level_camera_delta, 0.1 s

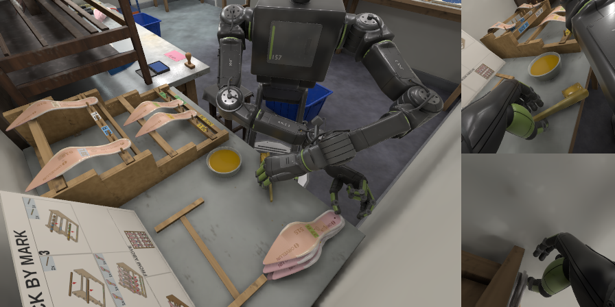R 309 556 286, -24 27 -93, 96 -9 -27, 40, tips 15 19 124, 24 74 125, 7 74 125, -10 40 66, -22 39 60. L 117 559 405, -9 98 18, 99 10 -4, 24, tips 15 -27 125, 21 -67 126, 4 -67 125, -13 -67 122, -27 -70 110. Base. Camera 1387, -1 75 67, 100 1 0

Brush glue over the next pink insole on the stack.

R499501500500500500501t504499500r500500500l501500500 L500504500500500500501t500500500i500500500m500500500r500500500l500500500 B500500500
